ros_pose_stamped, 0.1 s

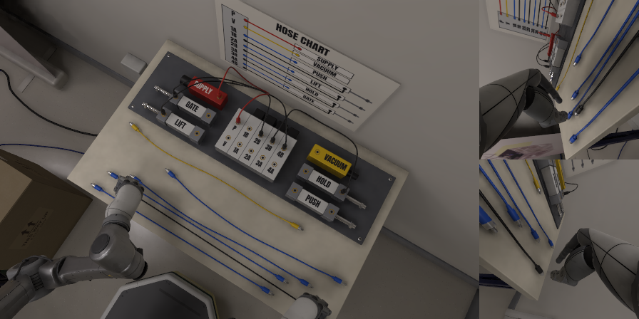R 485 -367 62, 7 -63 -77, 99 -2 11, 9, tips 16 33 135, 16 69 136, 7 47 80, -11 43 71. L 497 258 63, 9 63 -77, -99 2 -10, 10, tips 15 -32 134, 17 -69 135, 7 -47 80, -11 -44 72. Base. Camera 529 -104 1087, 20 12 -97, 51 -86 0
right_pose: {position: {x: 0.4852, y: -0.3675, z: 0.0623}, orientation: {x: 0.685, y: 0.646, z: -0.202, w: 0.270}}
right_gripper: {position: 0.0090}
right_thumb: {thumb_x: 0.0155, thumb_y: 0.0325, thumb_z: 0.1348}
right_index: {index_x: 0.0163, index_y: 0.0686, index_z: 0.1358}
right_middle: {middle_x: 0.0069, middle_y: 0.0468, middle_z: 0.0802}
right_ring: {ring_x: -0.0108, ring_y: 0.0435, ring_z: 0.0709}
left_pose: {position: {x: 0.4973, y: 0.2581, z: 0.0634}, orientation: {x: -0.671, y: 0.660, z: 0.199, w: 0.272}}
left_gripper: {position: 0.0099}
left_thumb: {thumb_x: 0.0155, thumb_y: -0.0320, thumb_z: 0.1343}
left_index: {index_x: 0.0167, index_y: -0.0694, index_z: 0.1352}
left_middle: {middle_x: 0.0070, middle_y: -0.0469, middle_z: 0.0801}
left_ring: {ring_x: -0.0107, ring_y: -0.0436, ring_z: 0.0717}
base: {forward: 0.0000, left: 0.0000, turn_left: 0.000}

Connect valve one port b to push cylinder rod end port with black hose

right_pose: {position: {x: 0.4852, y: -0.3676, z: 0.0623}, orientation: {x: 0.684, y: 0.646, z: -0.204, w: 0.270}}
right_gripper: {position: 0.0083}
right_thumb: {thumb_x: 0.0157, thumb_y: 0.0335, thumb_z: 0.1348}
right_index: {index_x: 0.0161, index_y: 0.0676, index_z: 0.1358}
right_middle: {middle_x: 0.0069, middle_y: 0.0467, middle_z: 0.0801}
right_ring: {ring_x: -0.0108, ring_y: 0.0432, ring_z: 0.0710}
left_pose: {position: {x: 0.4975, y: 0.2585, z: 0.0630}, orientation: {x: -0.671, y: 0.660, z: 0.199, w: 0.273}}
left_thumb: {thumb_x: 0.0154, thumb_y: -0.0317, thumb_z: 0.1343}
left_index: {index_x: 0.0162, index_y: -0.0700, index_z: 0.1350}
left_middle: {middle_x: 0.0069, middle_y: -0.0470, middle_z: 0.0804}
left_ring: {ring_x: -0.0107, ring_y: -0.0435, ring_z: 0.0718}
